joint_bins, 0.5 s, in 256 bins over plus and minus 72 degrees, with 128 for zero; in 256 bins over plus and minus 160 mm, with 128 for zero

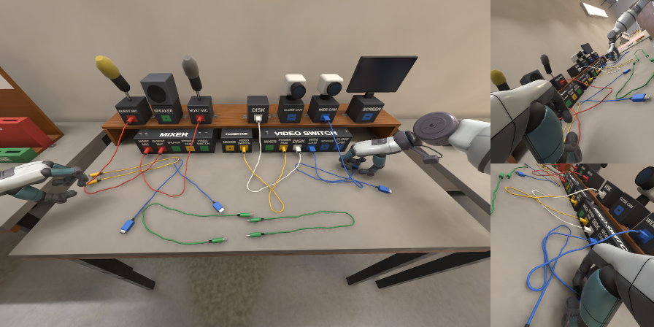R joints 125 77 -105 99 116 -48 -51, 687 -433 0, 1 0 -100, 52 86 0, 12, tips 24 35 133, 26 81 135, 8 54 93. L joints 123 104 -106 107 158 -45 -90, 550 510 67, 32 -39 -86, -54 68 -50, 9, tips 24 -37 133, 26 -79 136, 8 -54 93. Torso joints 329. Base. Head 0 45. Camera 247 0 481, 71 0 -71, 0 -100 0

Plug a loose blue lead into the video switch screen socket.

128 129 127 129 124 132 136 27 128 128 128 128 128 128 128 128 128 128 128 128 128 128 128 128 19 128 128 128 128 128 128 128 128 128 128 128 128 128 128 128
